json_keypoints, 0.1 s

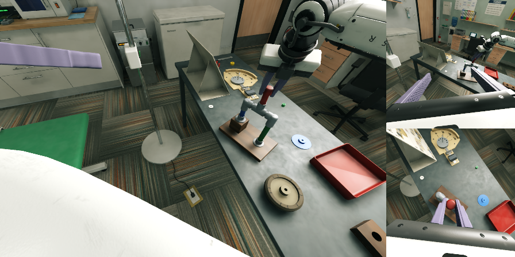R 633 -35 265, 38 3 -93, 8 -100 0, 26. L 319 356 432, 85 -36 -39, -26 -92 28, 128. Base. Camera 140 31 570, 59 26 -77, 40 -92 0
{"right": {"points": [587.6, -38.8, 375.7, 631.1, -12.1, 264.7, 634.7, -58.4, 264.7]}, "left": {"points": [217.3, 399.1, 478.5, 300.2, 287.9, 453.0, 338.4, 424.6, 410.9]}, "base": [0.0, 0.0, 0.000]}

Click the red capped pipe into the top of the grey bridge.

{"right": {"points": [586.7, -39.2, 363.7, 631.3, -25.7, 252.7, 632.8, -45.6, 252.7]}}
